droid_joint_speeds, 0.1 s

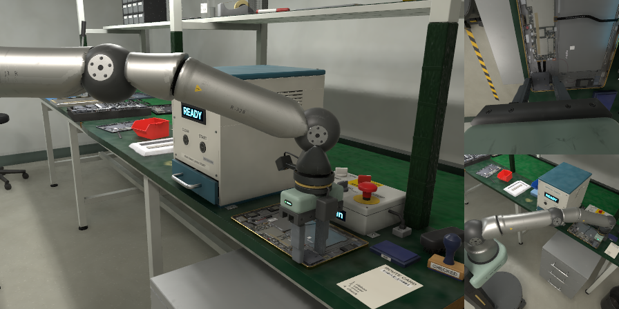R joints 34 83 -17 28 18 70 47, 614 -454 769, 0 0 -100, 100 0 0, 45. Torso joints 520. Base. Camera 129 -921 1138, 54 80 -27, 83 -56 0

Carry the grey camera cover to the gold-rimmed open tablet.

[0.00, 0.00, 0.00, 0.00, 0.00, 0.00, 0.00, 0.55, 0.000, 0.000, 0.000, 0.00]
